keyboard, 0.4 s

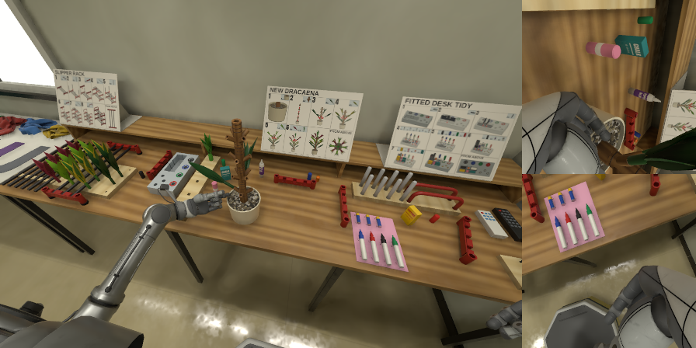R 435 444 68, -81 55 -18, 46 80 37, 14, tips 15 29 134, 16 72 136, 7 47 80, -11 44 71. L -142 564 489, 93 -26 25, -9 -84 -53, 39, tips 12 -13 134, 16 -89 136, 7 -47 80, -12 -48 78. Base. Camera 713, 0 69 73, 100 0 0

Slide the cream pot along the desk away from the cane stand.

R> s1 L> a14 r1 s8 i3 e1 j5 z3 thumb 0 1 0 index 0 -1 -1 ring 1 3 -4
